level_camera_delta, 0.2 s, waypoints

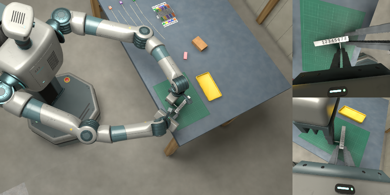R 258 1462 463, 45 72 53, 76 0 -65, 20. L 246 1466 524, 1 100 -1, -66 0 -75, 9. Camera 1482, 6 93 35, 100 -6 0

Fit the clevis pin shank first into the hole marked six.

R500501500500500500480 L502500499500500500491
